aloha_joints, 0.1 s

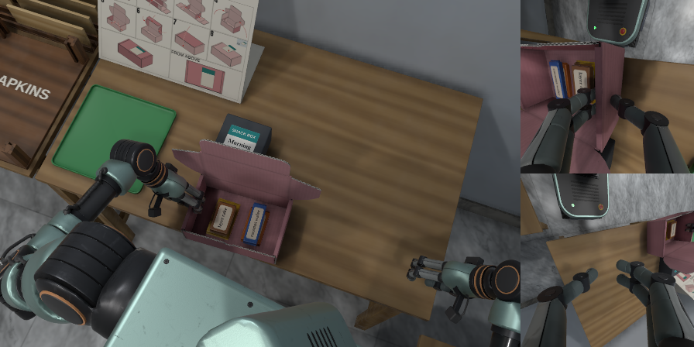R joints -6 21 114 50 -100 -75, 378 -204 189, 0 46 -89, -1 89 46, 26, tips 0 -22 145, 12 21 146, -12 21 147. L joints -18 35 95 61 -72 -86, 332 324 63, 7 -43 -90, -14 89 -43, 7, tips 0 12 145, 12 -12 146, -12 -11 146. Torso joints 865. Base. Camera 54 5 1279, 32 16 -93, 45 -89 0
[-0.320, 0.611, 1.662, 1.056, -1.261, -1.493, 0.05, 0.000, 0.012, 0.145, 0.012, -0.012, 0.146, -0.012, -0.011, 0.146, -0.104, 0.363, 1.988, 0.865, -1.753, -1.314, 0.20, 0.000, -0.022, 0.145, 0.012, 0.021, 0.146, -0.012, 0.021, 0.147, 0.865, 0.000, 0.000, 0.000]

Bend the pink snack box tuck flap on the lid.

[-0.258, 0.462, 1.691, 0.905, -1.366, -1.490, 0.00, 0.000, 0.003, 0.141, 0.012, -0.005, 0.143, -0.012, -0.003, 0.143, 0.026, 0.519, 1.767, 1.231, -1.642, -1.314, 0.21, 0.000, -0.022, 0.145, 0.012, 0.021, 0.147, -0.012, 0.021, 0.147, 0.865, 0.000, 0.000, 0.000]
